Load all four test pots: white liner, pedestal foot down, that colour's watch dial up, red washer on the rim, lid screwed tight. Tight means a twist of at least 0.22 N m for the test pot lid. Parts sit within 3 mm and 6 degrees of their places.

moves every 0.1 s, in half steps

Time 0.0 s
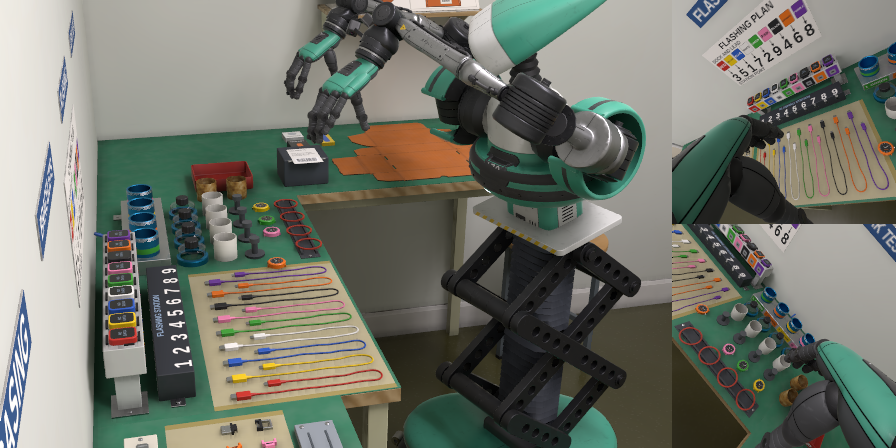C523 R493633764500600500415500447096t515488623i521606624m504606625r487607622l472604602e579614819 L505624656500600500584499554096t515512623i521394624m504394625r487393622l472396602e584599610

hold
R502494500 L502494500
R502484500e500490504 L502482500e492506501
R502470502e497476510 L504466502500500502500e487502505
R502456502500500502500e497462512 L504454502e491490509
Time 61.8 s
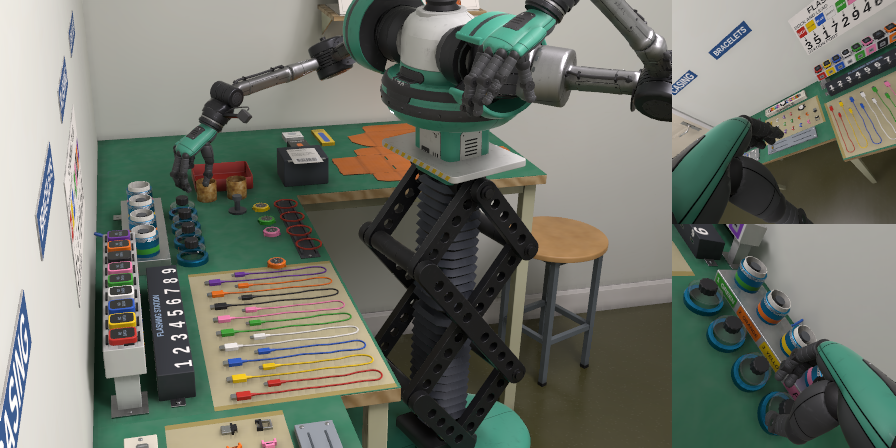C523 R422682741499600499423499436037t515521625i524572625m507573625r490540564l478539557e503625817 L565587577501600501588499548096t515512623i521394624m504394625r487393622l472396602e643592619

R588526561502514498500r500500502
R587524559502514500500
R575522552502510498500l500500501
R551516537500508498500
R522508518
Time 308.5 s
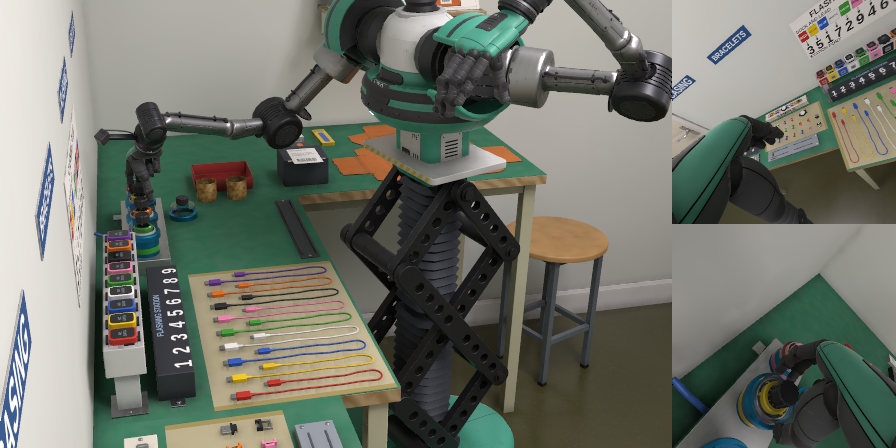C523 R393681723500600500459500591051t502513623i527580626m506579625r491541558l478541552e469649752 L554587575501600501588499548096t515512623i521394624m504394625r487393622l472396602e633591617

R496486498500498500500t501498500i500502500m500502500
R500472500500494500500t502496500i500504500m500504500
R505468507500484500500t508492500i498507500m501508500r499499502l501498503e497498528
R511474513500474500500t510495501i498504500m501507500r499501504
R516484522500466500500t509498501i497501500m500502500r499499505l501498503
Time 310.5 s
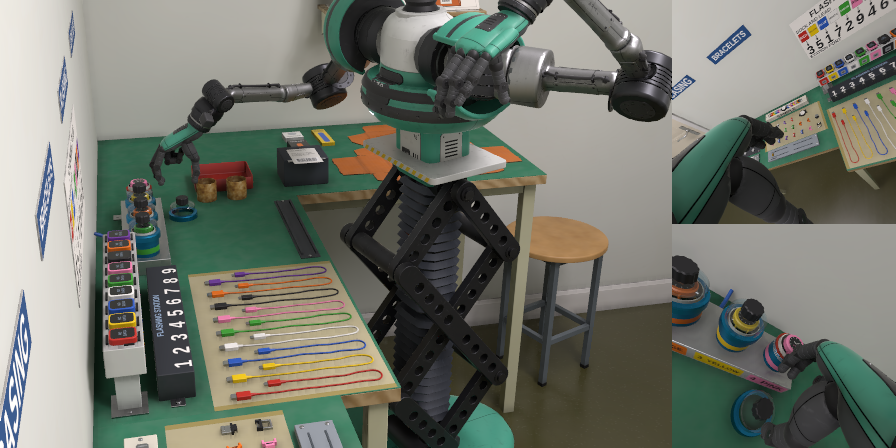C523 R411681746500600500400500493062t515508624i524585626m506585625r490540566l479539559e497641806 L554587575501600501588499548096t515512623i521394624m504394625r487393622l472396602e633591617

R511532515500468500500
R505532509498476500500
R502520504498486500500
hold
hold
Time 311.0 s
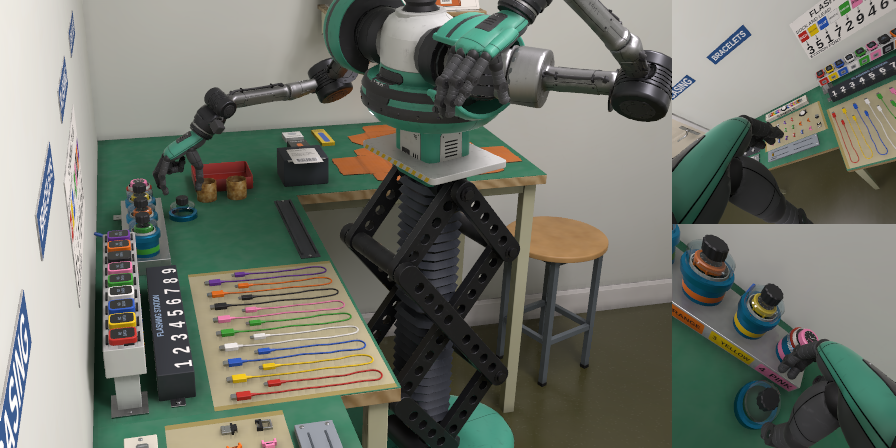C523 R412687748500600500403500478062t515508624i524585626m506585625r490540566l479539559e500638809 L554587575501600501588499548096t515512623i521394624m504394625r487393622l472396602e633591617

R500500500
Rt500502500m500498500
R500510500t500506500i500494500m500495500
R502524498i500491500m500495500
R502532498t500505500i500496500m500495500
R500532500t500504500i500496500m500495500
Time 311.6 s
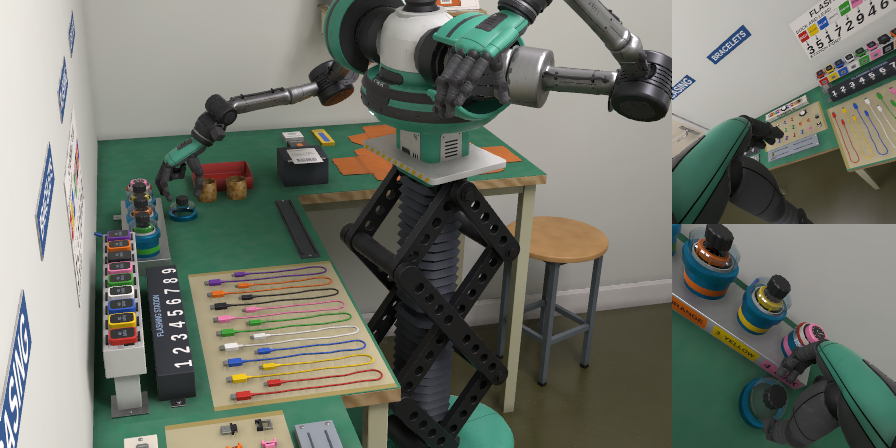C523 R412692748500600500402500478050t515514624i524579626m506580625r490540566l479539559e501639809 L554587575501600501588499548096t515512623i521394624m504394625r487393622l472396602e633591617

R500520500t500505500i500497500m500497500
Rt500499500i500498500
Rt500503500i500497500m500497500
R500500500t500501500i500500499m500499500
Rt500501500i500497500m500498500
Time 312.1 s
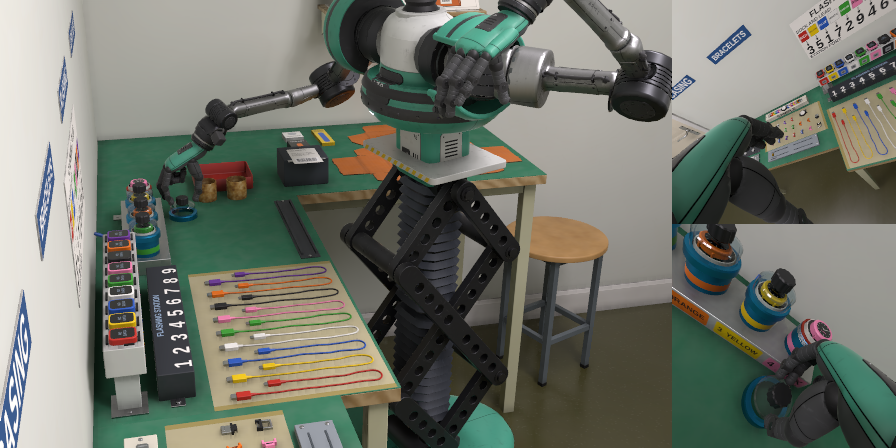C523 R412694748500600500402500478043t515518624i524575625m506576625r490540566l479539559e501640808 L554587575501600501588499548096t515512623i521394624m504394625r487393622l472396602e633591617

Rt500504500i500494500m500495500
Ri500495500
Rt500504500i500494500m500495500
Rt500504500i500494500m500495500
Rt500504500m500495500
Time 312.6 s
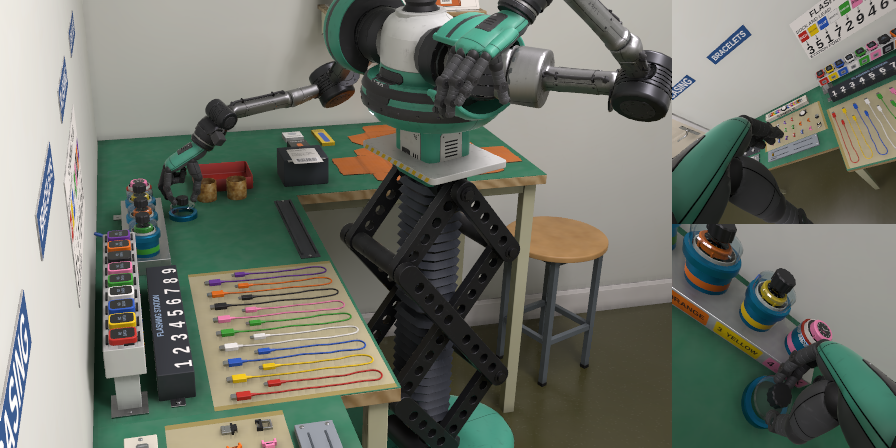C523 R412694748500600500402500478031t515522624i524568626m506569625r490540566l479539559e501640808 L554587575501600501588499548096t515512623i521394624m504394625r487393622l472396602e633591617

Rt500504500i500499500m500495500
Rt500504500m500495500
Rt500501500m500499500
Rt500505499i499495499m500497499
Rt501512497i499492498m500494497r500500497l501501498
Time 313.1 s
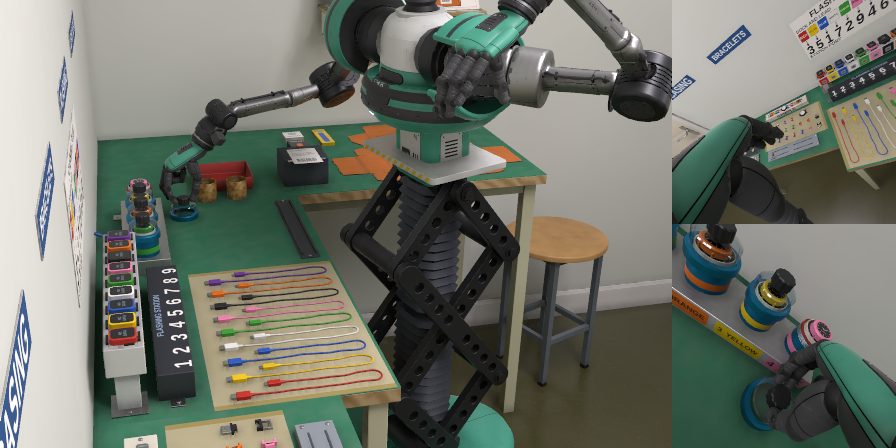C523 R412694748500600500402500478025t515525624i524565625m506566626r490540566l479539559e501640808 L554587575501600501588499548096t515512623i521394624m504394625r487393622l472396602e633591617

Rt501517495i499490497m499491496
Rt501512497i499494498m500494497r500500497l501500497
R500486500500496500500t501511498i499495499m500495498r500500497l500500498
R500472500500492500500r500500497l500500498
R498464502500482500500r500500497l500500498
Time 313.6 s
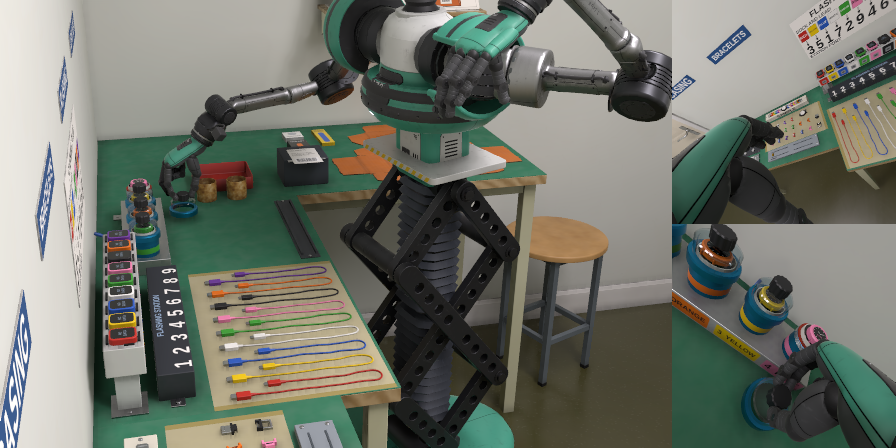C523 R412691748500600500403500475023t515526624i524564625m507565625r490540561l479540556e501638809 L554587575501600501588499548096t515512623i521394624m504394625r487393622l472396602e633591617

R500464500500474500500
R496462500500466500500t501513497i499494498m499494498r500501497l500501498
R496462500500462500500t501514496i499493498m499493498l500501498
R494460501500460500500t501516495i499492497m500492497l500501498
R492462499500460500500i499492498r499501498l500501498
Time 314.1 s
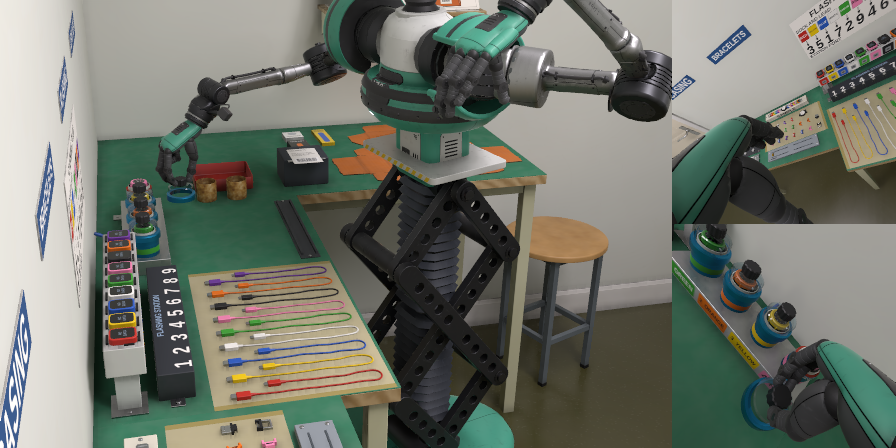C523 R411681748500600500417500445023t515527624i524564625m506565625r490541558l478541552e497628815 L554587575501600501588499548096t515512623i521394624m504394625r487393622l472396602e633591617

R490462499500462500500
R486462499498462500500l500501499
R484464498498460500500r500502499
R480466498500460500500
R476470496500460500500e456464494
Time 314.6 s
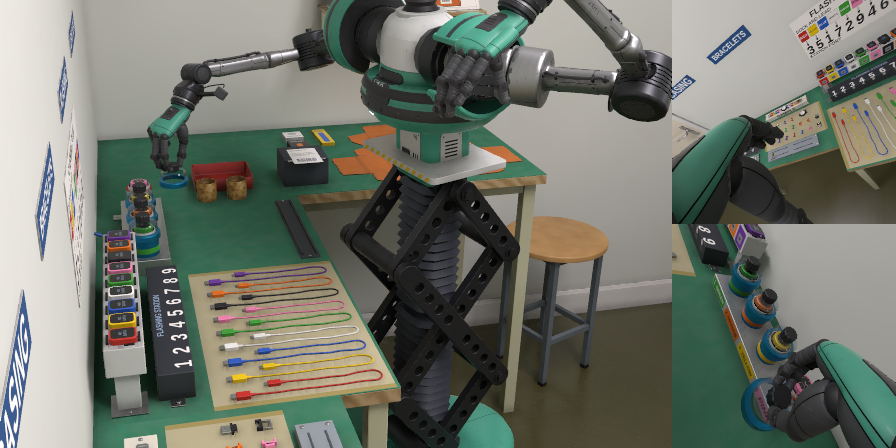C523 R407672747500600500441500419023t515527624i524564625m507565625r490543556l478542551e489620816 L554587575501600501588499548096t515512623i521394624m504394625r487393622l472396602e633591617

R472472495500460500500
R468476497500460500500
R466480497500460500500
R464486494500460500500
R465490492498460500500
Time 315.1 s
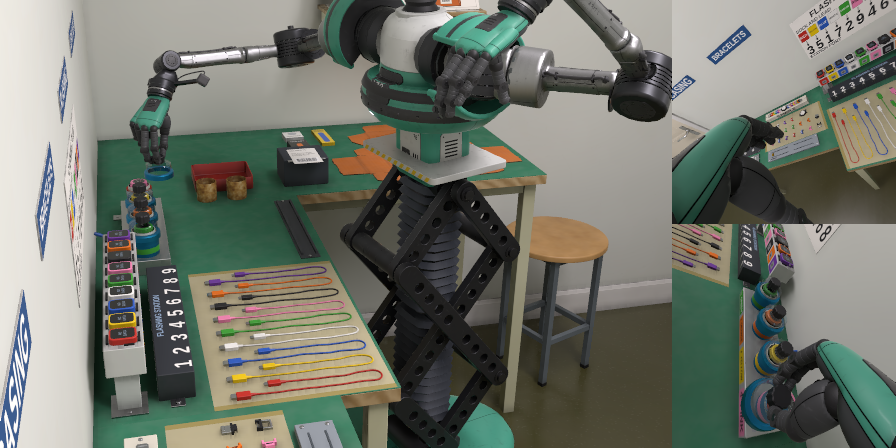C523 R400667746500600501470501405023t515527624i524564625m507565625r490543556l478542551e477617810 L554587575501600501588499548096t515512623i521394624m504394625r487393622l472396602e633591617

R463494492498460500500
R463496492500460500500
R461500492500460500500
R463504492500460502500
R473512493500466502500
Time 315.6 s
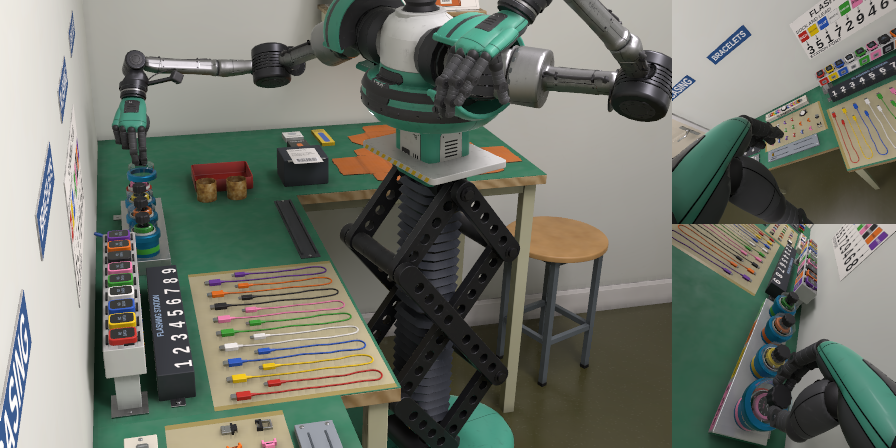C523 R389668744500600499509499400023t515527624i524564625m507565625r490543556l478542551e464624792 L554587575501600501588499548096t515512623i521394624m504394625r487393622l472396602e633591617

R482520496502472502500
R492516499502482500500
R498506500
hold
hold
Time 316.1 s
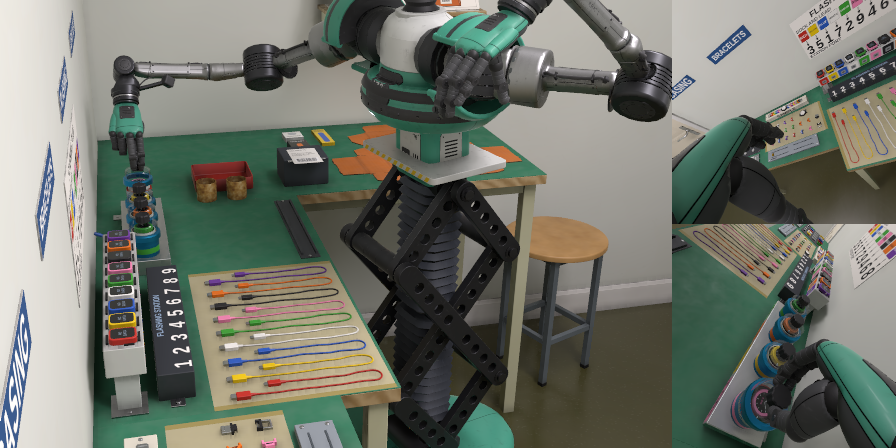C523 R388671744500600500519500402023t515527624i524564625m507565625r490543556l478542551e459624785 L554587575501600501588499548096t515512623i521394624m504394625r487393622l472396602e633591617

R502508500
R502516500
R502520500
R500514500500508500500
R500510500500546500500
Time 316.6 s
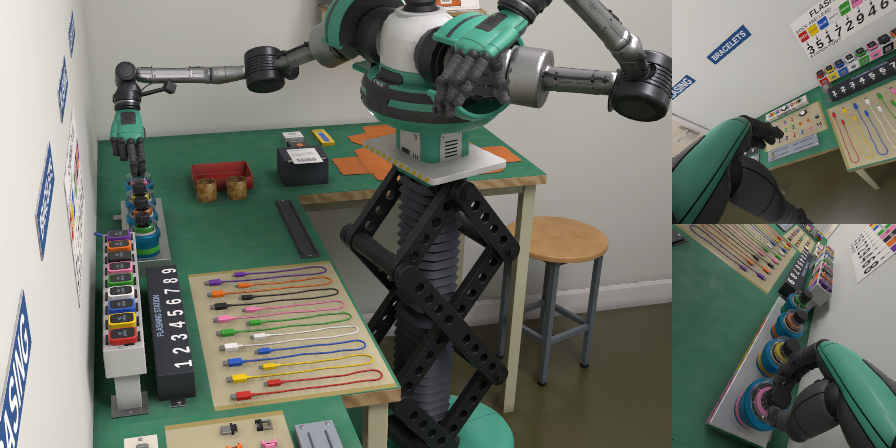C523 R388674744500600500517500402023t515527624i524564625m507565625r490543556l478542551e460625785 L554587575501600501588499548096t515512623i521394624m504394625r487393622l472396602e633591617

R498504502502588502500
R500498504502608502500
R500498504500610502500t503515496m499492497
R498500502498606502500
R498500498498602502500e538512526
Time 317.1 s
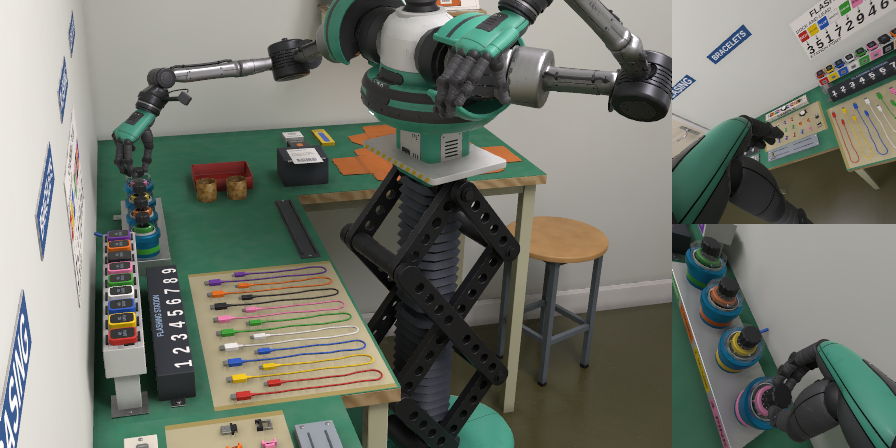C523 R388675744500600500430501429023t515527624i524564626m506565625r490543556l478542551e474624804 L554587575501600501588499548096t515512623i521394624m504394625r487393622l472396602e633591617

R498500498500604500500e533560489
R498500500500612500500e521574466
R498500502502618500500
R498498502502618500500
R498498502502618500500
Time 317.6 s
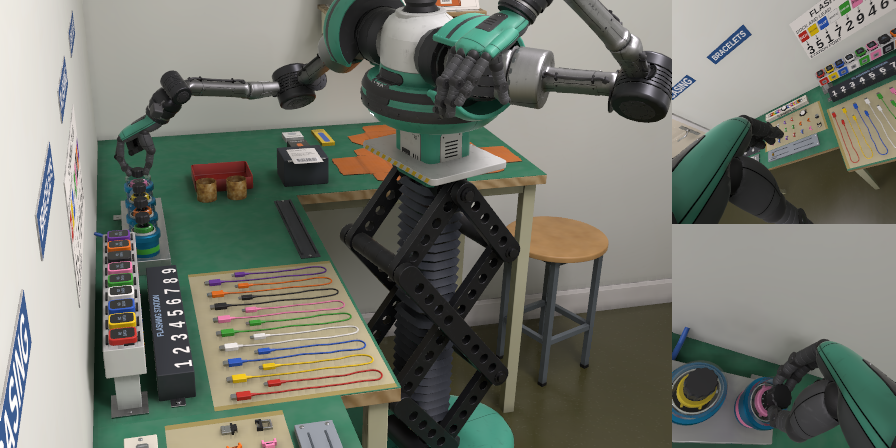C523 R387675744501600499401501510023t515527624i524564625m506565625r490543556l478542551e477638796 L554587575501600501588499548096t515512623i521394624m504394625r487393622l472396602e632591617

R498498502504618500500
R498498502504618500500
R498498502504618500500
R500498502502592500500
R500496500502548498500
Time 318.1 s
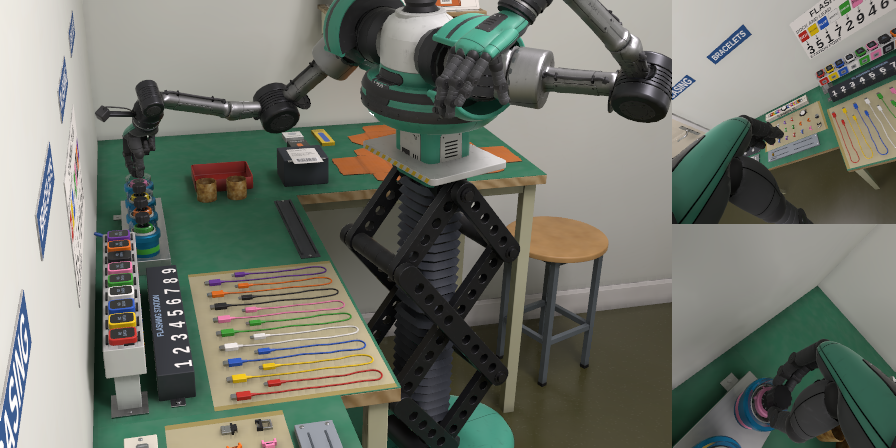C523 R387675745499600499454500589023t515526624i524563625m506564625r490543556l478542551e468645770 L554587574501600501588499548096t515512623i521394624m504394625r487393622l472396602e632591617

hold
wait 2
R500498500t502508498i499496499m500497499
Rt499500500i500499500m500499500
Rt500499500i500501500m500501500
R500498500500494500500t500499500i500502500m500502500
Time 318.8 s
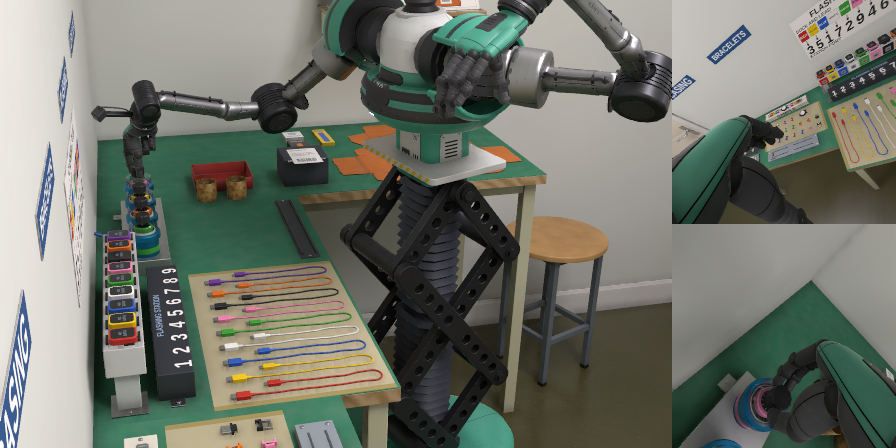C523 R387675745500600500459500591025t514524624i524564626m506565626r490543556l478542551e467644768 L554587575501600501588499548096t515512623i521394624m504394625r487393622l472396602e632591617

R502500500500456500500t500498500i500502500m500502500
R502500500500414500500t500498500i500503500m500503500e535496590
R504502502500392500500t500492500i500511500m500509500r500498504l501498502
R504500502498386500500t501488500i500516500m500514500l500499503
R504502500498386500500t501488500i500515500m500514500r500498507l500498506
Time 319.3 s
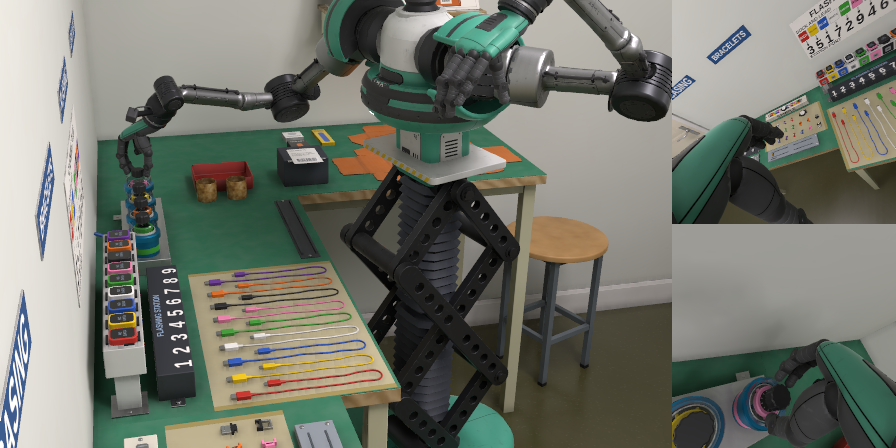C523 R387675745500600501415500553038t514519624i524572626m506572626r490542558l478541552e475642787 L554587575501600501588499548096t515512623i521394624m504394625r487393622l472396602e633591617

R502500498498386500500t500493500l500499504
R502500500498386500500t500497500r500500504
R500498502498386500500r500500502l501500502
R500498502498392500500r500500502
R498498504496398500500r500500502e479464510
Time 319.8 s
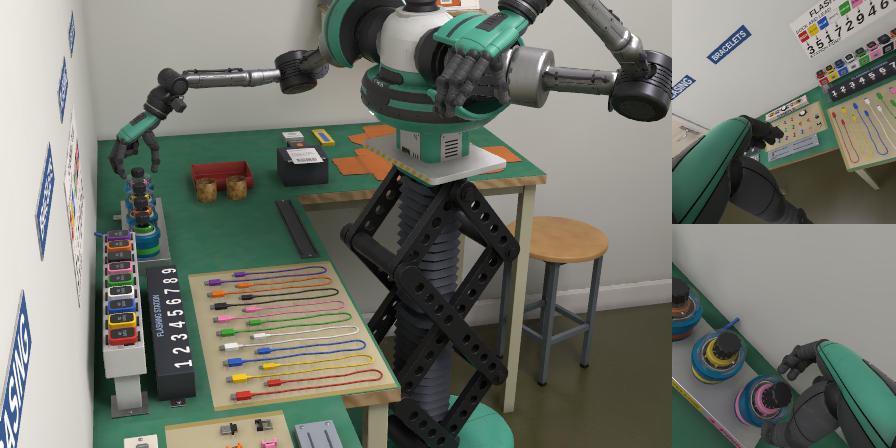C523 R388675744501600501415501448059t515509624i524583626m506584625r490541565l479539558e478630803 L554587575501600501588499548096t515512623i521394624m504394625r487393622l472396602e633591617

R498498504496398500500l500500501
R498498502498396500500l500500501
R500500498498392500500
R500500498498388500500
R500508498498414500500
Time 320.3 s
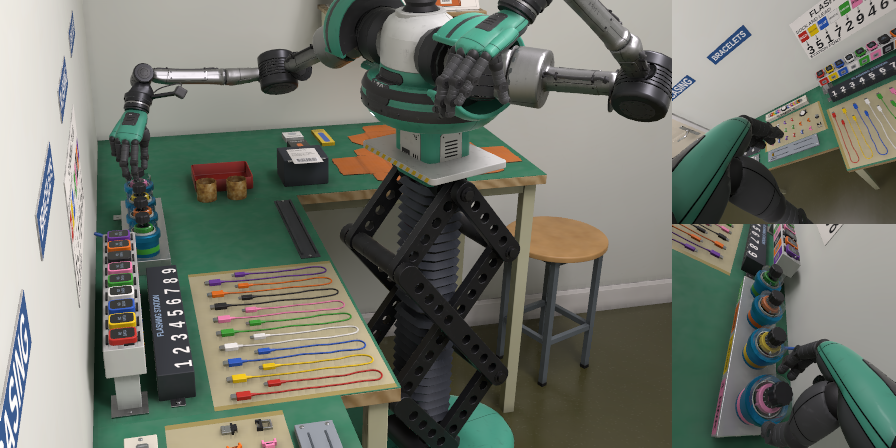C523 R388675745500600500492500400059t515509624i524583626m506584625r490541566l478539559e466628791 L554587575501600501588499548096t515512623i521394624m504394625r487393622l472396602e633591617

R500524498498456500500
R502530500
hold
hold
hold
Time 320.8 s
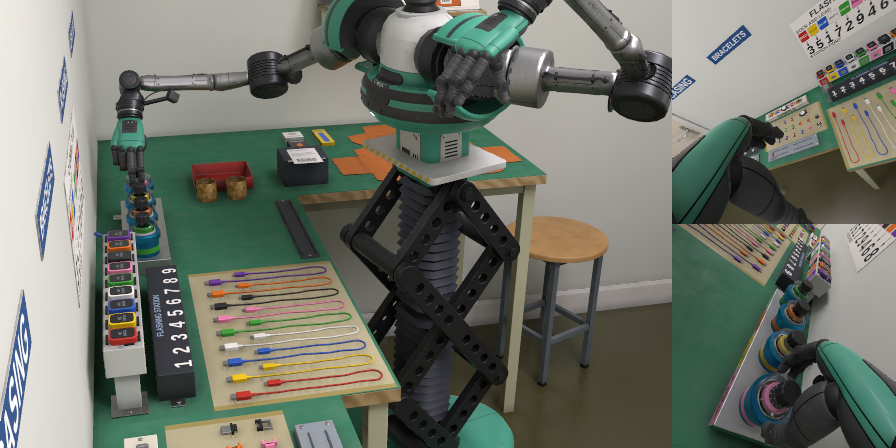C523 R388679745500600500511500401059t515509624i524583626m506584625r490541566l478539559e462629785 L554587575501600501588499548096t515512623i521394624m504394625r487393622l472396602e633591617

Rt500501500m500499500
Rt500506500i500495500m500495500
hold
Rt500505500i500495500m500499500
R500500502502508500500t500506500i499498500m500497499
R498502502502546500500t501517498i499493499m500491498r500500497l500500498
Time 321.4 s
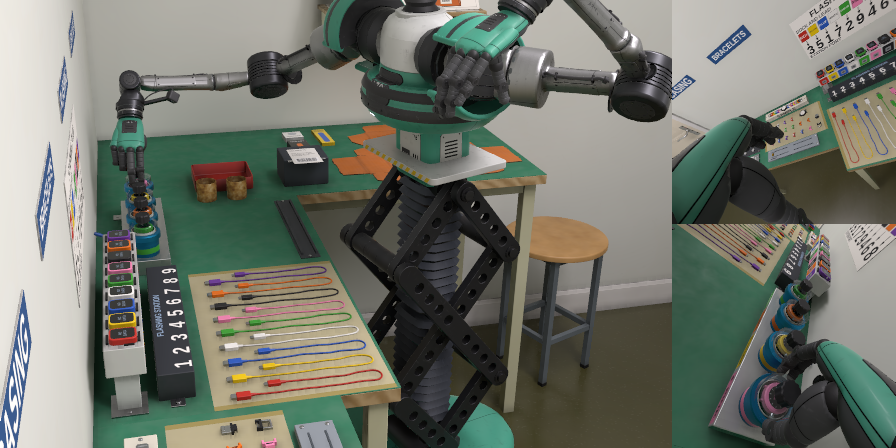C523 R388679744500600500509500400054t515512624i524581626m506582626r490541566l478539559e462629786 L554587575501600501588499548096t515512623i521394624m504394625r487393622l472396602e633591617

R498502502502586500500t502527495i498487498m500486497l501500497
R498502502500606500500t502529494i498486498m500485497r500500497
R498502500500610502500t502529493i498484497m499484496r500500497l501501498e560502564
R498502498500610502500r500500497l501501498e558532528
R498502498500610502500t501529494l500500498e552566487
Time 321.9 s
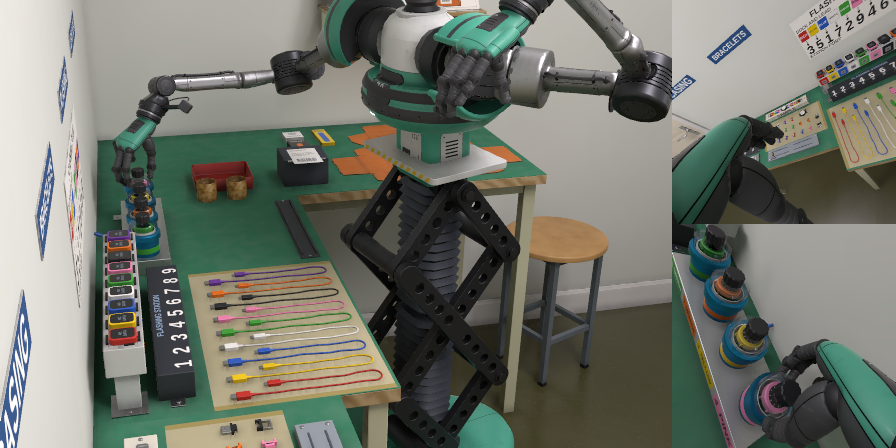C523 R388680744500600501437501422051t516514624i524580625m506581625r490541562l479540556e477632800 L555587575500600501588499548096t515512623i521394624m504394625r487393622l472396602e633591617

R496502500500614500500i499485498r500500497l500500498
R496500502500616500500e517558451
R498500502502614502500r500501497l500501498
R498500502502614502500
R498500502502614500500
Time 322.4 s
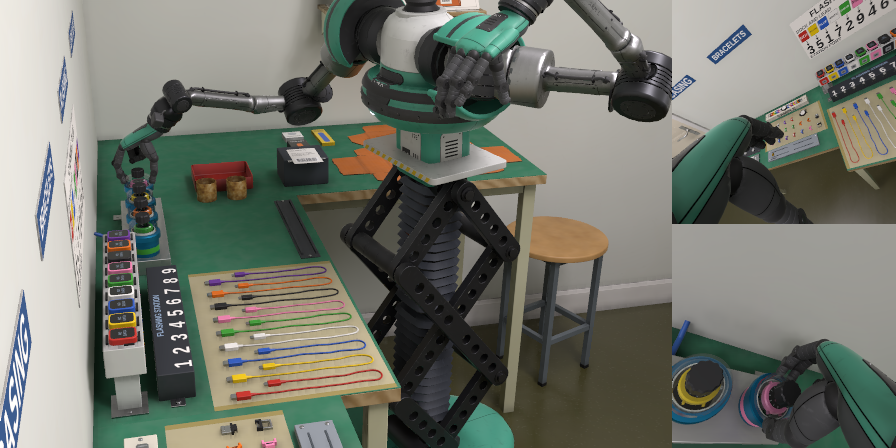C523 R387680744500600499402500521051t515513624i524579625m506580625r490541558l479541552e481647787 L554587575501600501588499548096t515512623i521394624m504394625r487393622l472396602e633591617

R498500502502614500500t501530493m500486497r499501498l500501498
R498500502504614500500
R500498502504608500500
R500498502502572500500
R500498502502530500500
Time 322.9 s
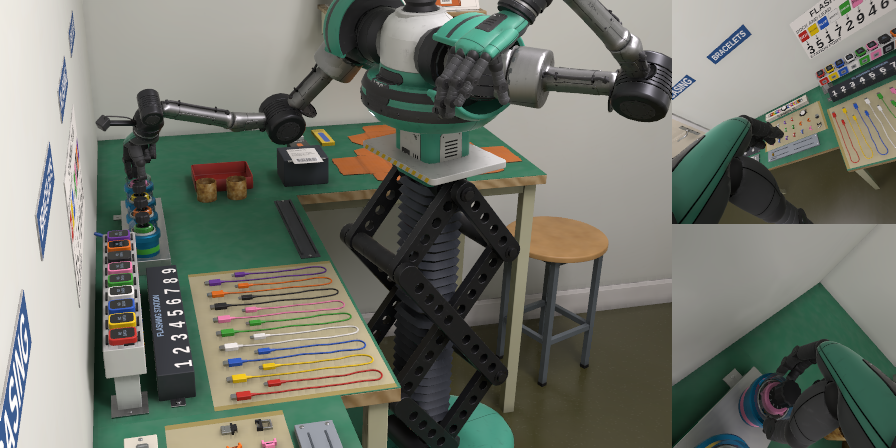C523 R387680744500600500454500589051t515514624i524579625m506580625r490542556l478542551e471649763 L554587574501600501588499548096t515512623i521394624m504394625r487393622l472396602e633591617

hold
hold
Rt503525496i498489499m500488498r500501500
Rt501509499i499496499m500495499
Rt500499500i500501500m500501500r500499500
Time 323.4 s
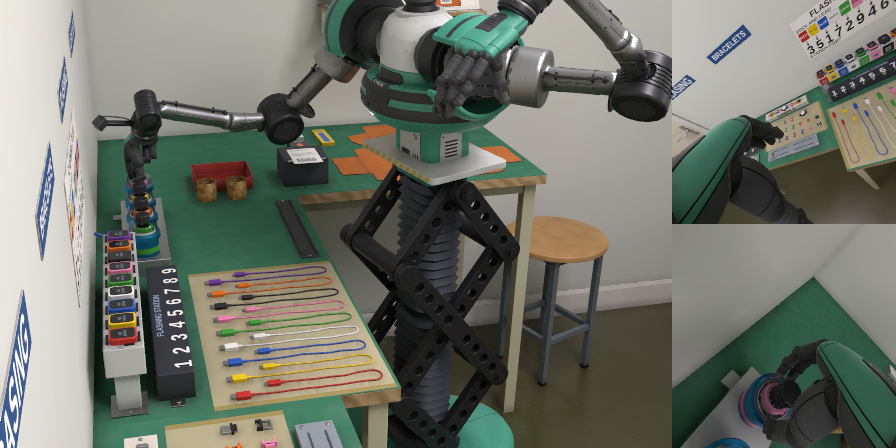C523 R387680744500600500460500592052t514513624i524579625m506580626r490542556l478542551e471649762 L554587575501600501588499548096t515512623i521394624m504394625r487393622l472396602e633591617

R500500502500492500500r500499500
R502500502500454500500t499499500i500502500m500502500e517506550
R502500500500414500500t499499500i500502500m500503500
R502500500498390500500t499497500i500504500m500504500
R502500500498386500500i500502500m500502500
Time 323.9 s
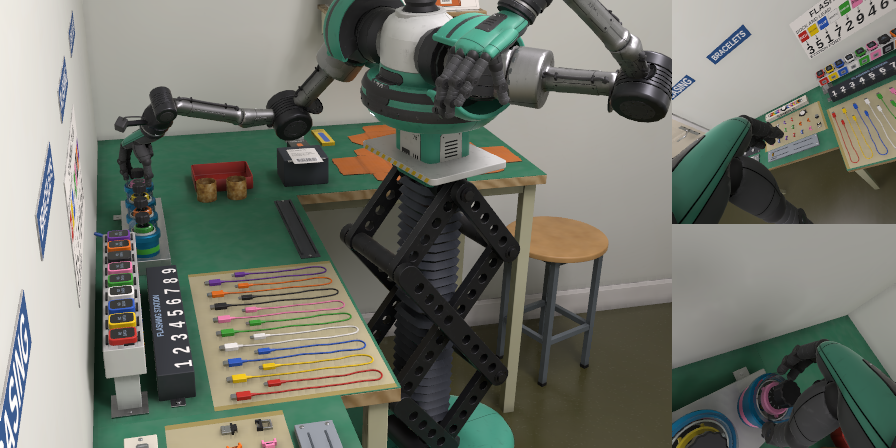C523 R387680745500600500421500561059t514509624i524583625m506584625r490542556l478542551e477650776 L554587575501600501588499548096t515512623i521394624m504394625r487393622l472396602e633591617

R502500500498384500500t500497500r500500501l500500501
R502498498498384500500t501500500r500499502l501497503
R502498498498384500500t501501500r500499505l501498505
R500498500498386502500t501502500l500499503
R500498502496388502500l500500502
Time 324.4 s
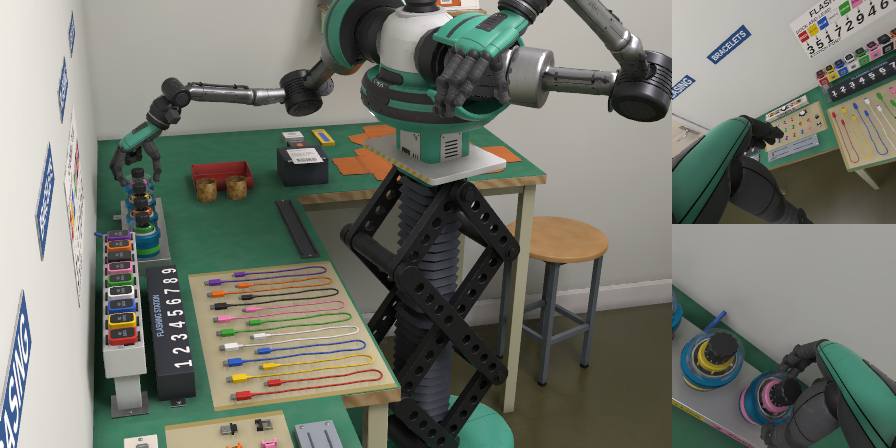C523 R388680744501600502406501465061t515508624i524584625m506584625r490541560l478540555e482641796 L554587575501600501588499548096t515512623i521394624m504394625r487393622l472396602e633591617

R498496502496390500500r500500502l500500502
R498496500496390500500i499500500r500500502
R498496500496386500500m500499500r500500502
R500496498498386500500r500500502l501500502
R500496498498390500500i500499500r500500502
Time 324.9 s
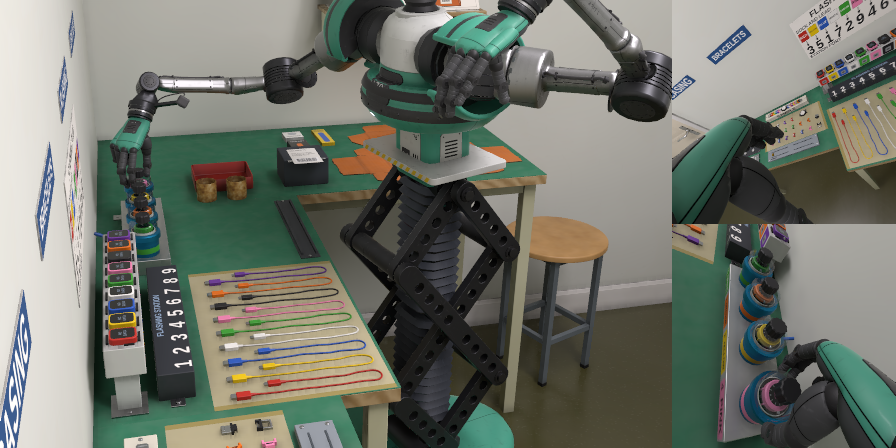C523 R387680745500600501478501402061t515509624i523585625m506584626r490540563l478539557e469633791 L554587575501600501588499548096t515512623i521394624m504394625r487393622l472396602e633591617

R500498498498426500500
R500498498498468500500
Rr500500501l500500501
R502498502t500501500
Rt500502500i500498500m500498500r500500501
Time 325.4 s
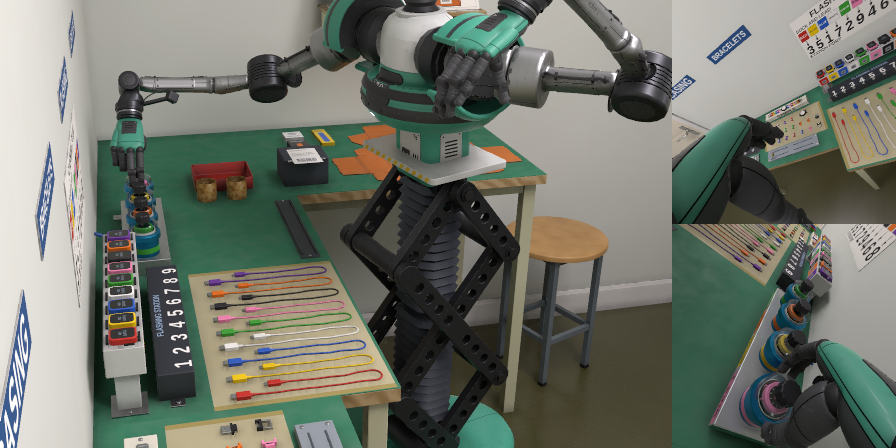C523 R388680745500600500511500401060t515509624i524584625m506584626r490541565l479539559e462630783 L554587575501600501588499548096t515512623i521394624m504394625r487393622l472396602e633591617

Rt500505500i500495500m500495500r500500501
Rt500505500i500495500m500495500
Rt500505500i500499500m500500499
R500500502500506500500t500505500i500498500m500498499
R498502502500542500500t501516498i499493499m500492498r500500498l500500498
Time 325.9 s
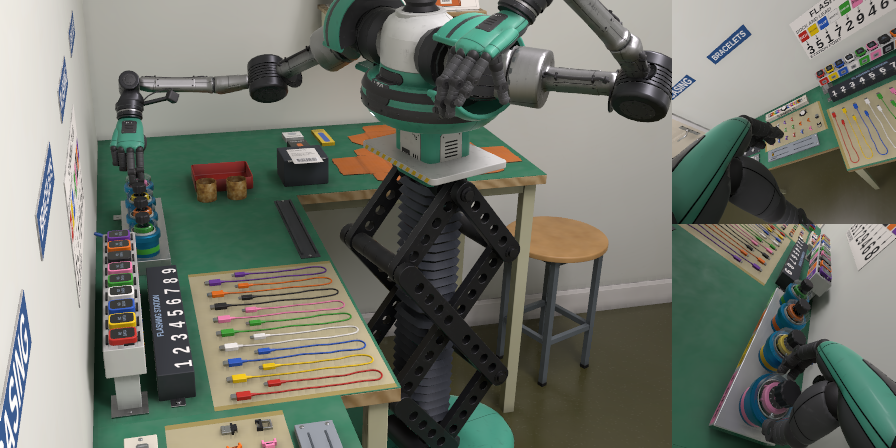C523 R388680745500600500510500400055t515512624i524582625m506582625r490541566l478539559e462630784 L554587575501600501588499548096t515512623i521394624m504394625r487393622l472396602e633591617

R498502500500582500500t502526495i499486498m500486497r500500497
R500502500502608502500t502528494i498485498m499485497l501500497
R500500500500614502500t502529494i498484498m499484497r500500497
R498502498500612502500r500500497l501501498e559528532
R498502498500608500500l501501498e546544499
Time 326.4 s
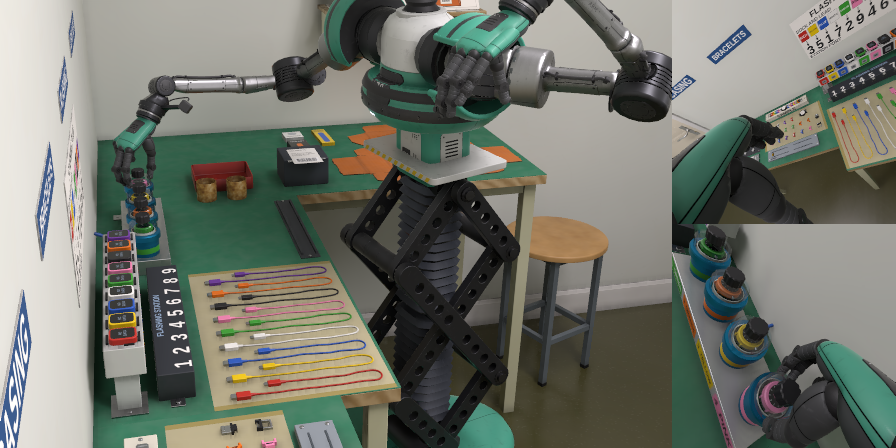C523 R388680744500600501430501428051t515514624i524580625m506580625r490540562l479540556e478636798 L554587575501600501588499548096t515512623i521394624m504394625r487393622l472396602e633591617

R498502500500610500500r500500497l500500498
R498502500500612500500l500500498
R498502500502614500500
R498502502502614500500i499485498r500501498l500501498
R498502502502614500500
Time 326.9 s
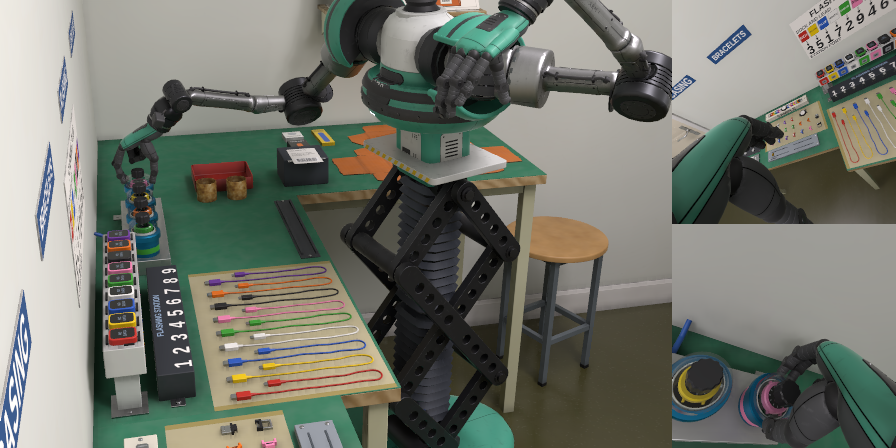C523 R387680744500600499400500509051t515513625i524580625m506580625r490540559l479540553e481647787 L554587575501600501588499548096t515512623i521394624m504394625r487393622l472396602e633591617

R498500502502614500500
R498500502502616498500t501530493m500487497r500501498l500501499
R498500502504612498500
R500500500504578498500
R500500500502534498500i499487498r499501499
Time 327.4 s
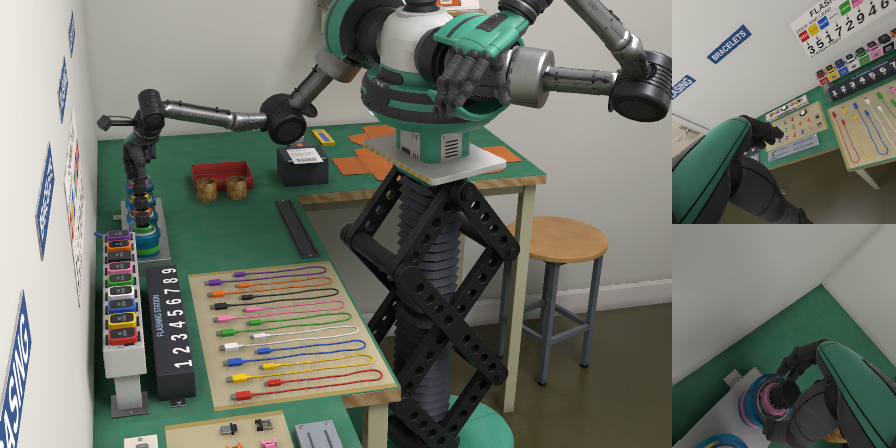C523 R387680745499600500456500590051t514512624i524579625m506579625r490542556l478542551e472650763 L554587574501600501588499548096t515512623i521394624m504394625r487393622l472396602e633591617

hold
hold
Rt503527495i498489498m500489497
Rt501511499i499495499m500495499
Rt500499500i500501500m500501500
R500500502500494500500t500499500m500501500
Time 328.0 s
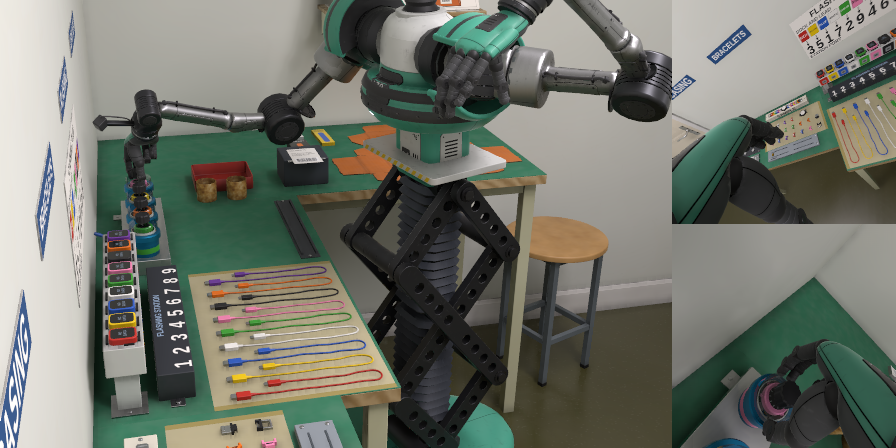C523 R387680745500600500459500591053t514512624i524579625m506580625r490543556l478542551e471649762 L554587575501600501588499548096t515512623i521394624m504394625r487393622l472396602e633591617

R502500502500456500500t500499500i500502500m500502500
R502500500500414500500t500499500i500502500m500502500
R504500500500390500500t500497500i500504500m500504500e544500605
R502498500500386500500i500503500m500503500
R502498500498386500500r500499502l500499501
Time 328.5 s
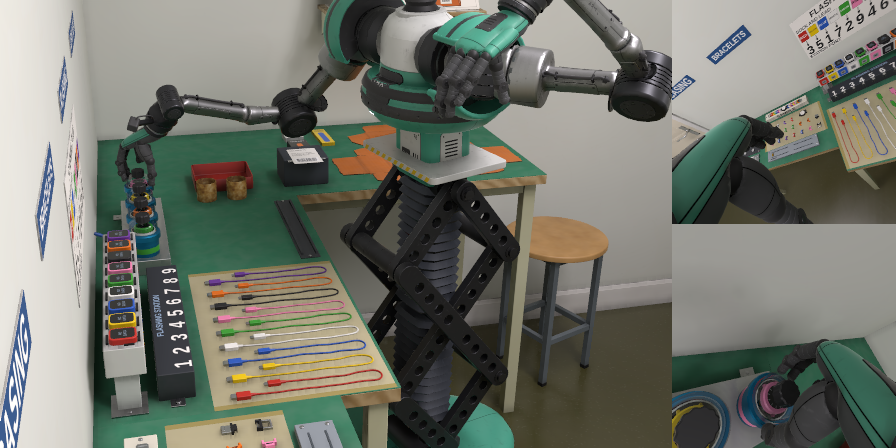C523 R387680745500600501410500544061t514507624i524583625m506584625r490543556l478542551e479649781 L554587575501600501588499548096t515512623i521394624m504394625r487393622l472396602e633591617

R502500498498386500500t500501500r500498506l500500503
R502498498498386500500r500499505l500499503
R500498500498386500500t501502500r500499503l501498506
R498498502498388500500r500500502
R498496502496390500500r500500502l501499503
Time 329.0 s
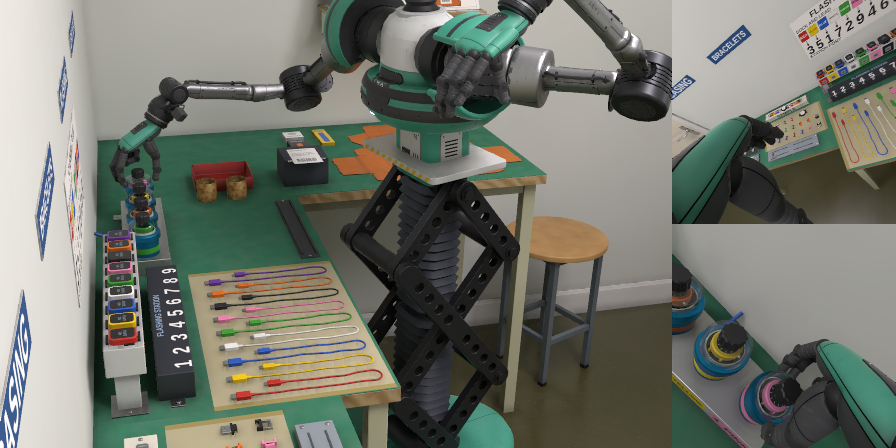C523 R388680745501600502415501447061t515509624i524584625m506584625r490540561l478539557e481639798 L554587575501600501588499548096t515512623i521394624m504394625r487393622l472396602e633591617

R498496502496390500500t500501500r500500502l500500502
R498498500496386500500r500500502
R500498500498386500500r500500502
R500498498498390500500m500499500
R500496498498426500500l501500500
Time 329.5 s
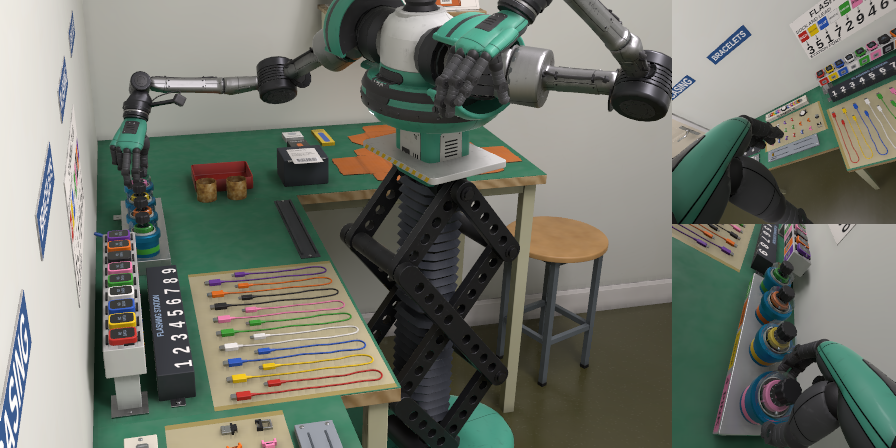C523 R388680745500600501487501401061t515509624i524585625m506585625r490541564l478539559e465632787 L554587575501600501588499548096t515512623i521394624m504394625r487393622l472396602e633591617

R500496498498468500500
Rr500500501
hold
Rt500502500i500497500m500498500l500500501
Rt500505500i500495500m500495500
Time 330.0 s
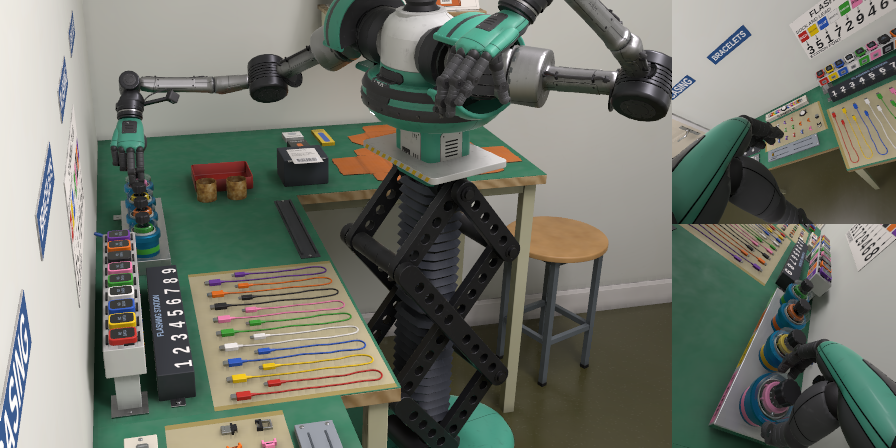C523 R388680745500600500511500401059t515510624i524584625m506584625r490541565l479539559e462630783 L554587575501600501588499548096t515512623i521394624m504394625r487393622l472396602e633591617

Rt500505500i500495500
Rt500505500i499500500m501500500
R500500502500506500500t500505500i499498500m500498499l500500499
R500502502500542500500t501516498i499492499m500492498r500500498l500500498
R498502502502582500500t502526495i499486498m499486497r500500497l501500497
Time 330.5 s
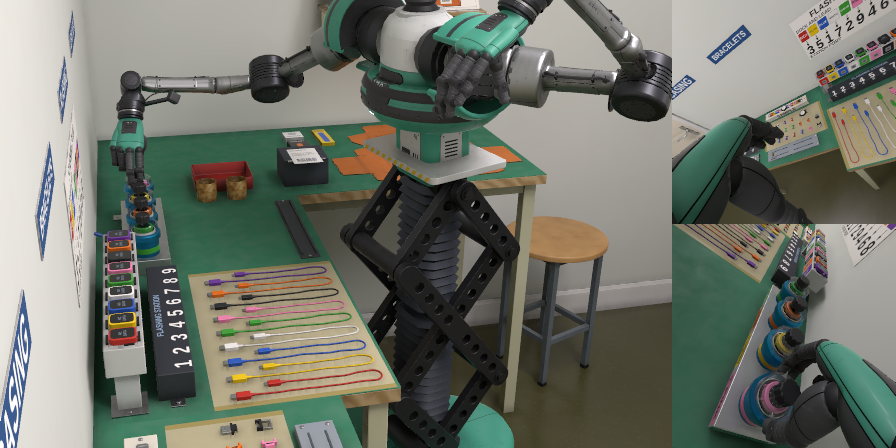C523 R387680745500600500500500400053t515513624i524582625m506582625r490541565l478539559e464631786 L554587575501600501588499548096t515512623i521394624m504394625r487393622l472396602e633591617

R500502502502606500500t502528494i499485498m499485497
R500500500500614502500t502529494i498483498m500484497r500500497l501501497e568520561
R498502498500612502500t502528494r500500497e559528534
R498502498500610502500m500485497l500500498e548542503
R498502500500610500500t502529493r500501497l500500498
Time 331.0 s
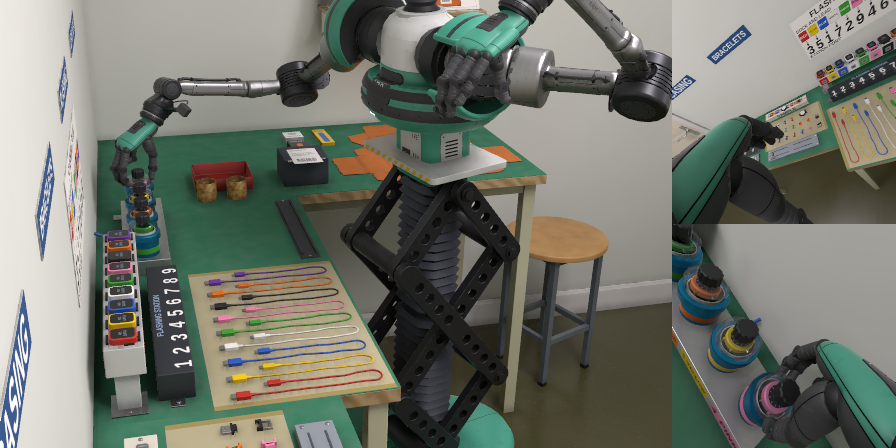C523 R387680744500600500424501435051t515514624i524580625m507580625r490541561l479540555e480639797 L554587575501600501588499548096t515512623i521394624m504394625r487393622l472396602e633591617

R498502500500612500500
R498502500502614500500i499485498r500501497l500501498
R498502500502616500500
R498502502502614500500r500501498l500501498
R498502502502614500500
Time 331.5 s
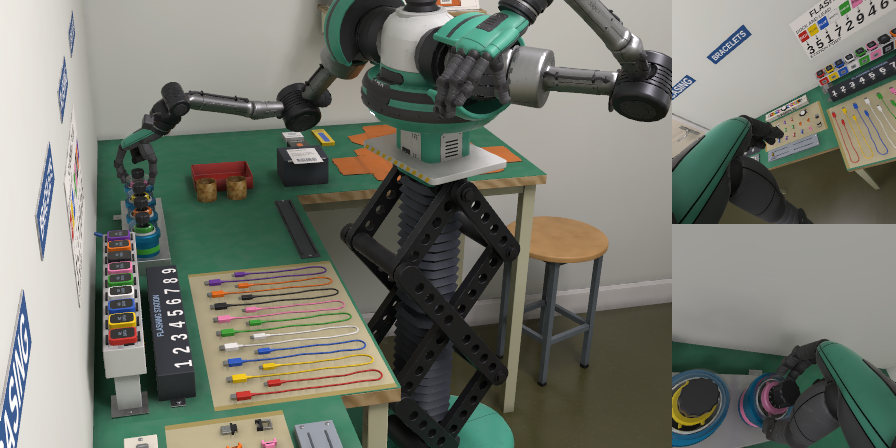C523 R387680745500600499408500539051t515513624i524579625m506579625r490542557l478541552e480649782 L554587575501600501588499548096t515512623i521394624m504394625r487393622l472396602e633591617

R498500502502614498500
R498500502502612498500
R500500500502578498500
R500500500502534498500
hold
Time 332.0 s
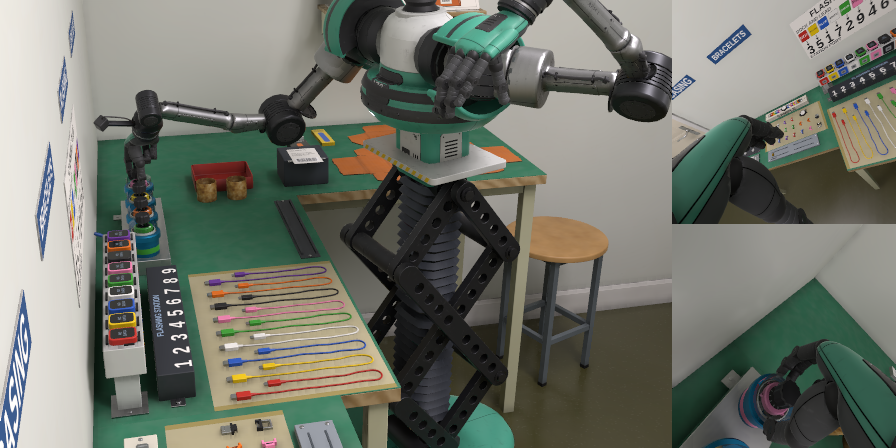C523 R387680745500600500459500591051t514512624i524579625m506579625r490542557l478541551e472650762 L554587574501600501588499548096t515512623i521394624m504394625r487393622l472396602e633591617

hold
Rt503527495i499489498m500490497r500501499
Rt501511499i499495499m500496499
Rt500499500i500501500m500501500r500499500
R500500502500494500500r500499501
R500500502500456500500t500499500i500502500m500501500
